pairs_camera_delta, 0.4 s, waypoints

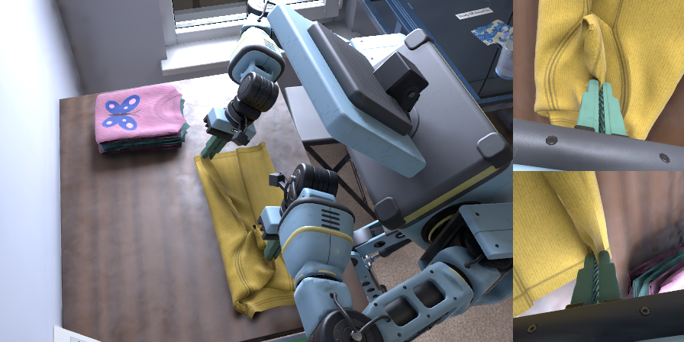R -116 -42 1299, -57 63 52, -78 -24 -57, 3. L 31 166 1107, -34 67 66, 91 6 41, 3. Base. Camera 985, 0 -65 -76

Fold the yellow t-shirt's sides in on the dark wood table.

R: position x=+2 y=-1 z=+0 rotation rx=+0.0 ry=+0.0 rz=+0.2 grip=+15 | L: position x=+3 y=-1 z=+1 grip=+15 | base forward=+0 left=+0 turn_left=+0.0
